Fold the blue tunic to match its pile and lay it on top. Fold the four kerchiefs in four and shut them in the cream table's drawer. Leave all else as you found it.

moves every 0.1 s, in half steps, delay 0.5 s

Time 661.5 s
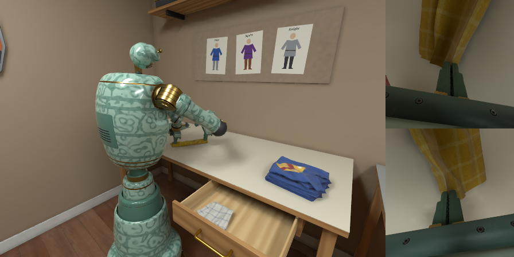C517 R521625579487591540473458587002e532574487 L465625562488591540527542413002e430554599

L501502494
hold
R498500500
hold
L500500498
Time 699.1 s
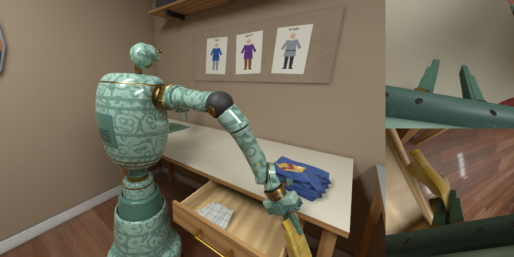C517 R583632372547579459559438448003e518529402 L480596611516584449404500471037e403554615

R475526523e518508513
R477524521e520508515
R479520517e516506512
R484514512e513506510
R491506507
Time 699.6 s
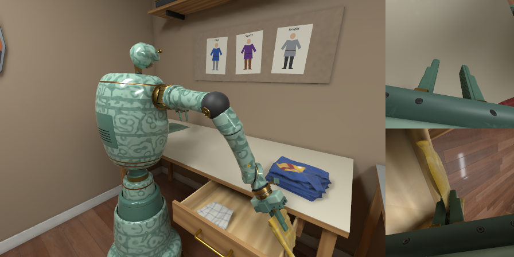C517 R576636379547579459558438448003e516529400 L480596611516584449404500471037e403554615

R496502501
hold
hold
hold
R495506503
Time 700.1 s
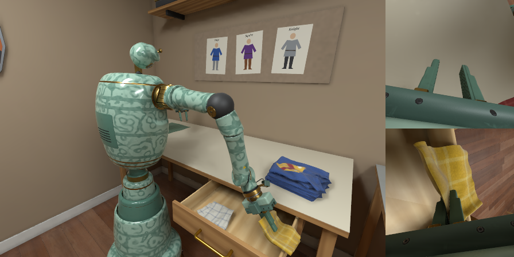C517 R570642384547579459558438448003e520530404 L480596611516584449404500471037e403554615

R489514509498498500500
R484524514e523514521
R481530518e536518529
R477534517e534522533
R475534519500500502500e528526530
R475530521
